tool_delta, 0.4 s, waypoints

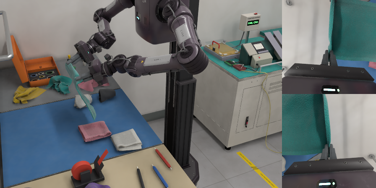R -362 653 1432, -73 39 -56, -36 -92 -17, 4. L -283 653 1257, -93 37 -1, 36 92 16, 4. Base. Camera 1744, 0 50 86, 100 1 0

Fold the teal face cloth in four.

R527481507512500503496 L472520490488500495496 B500500500
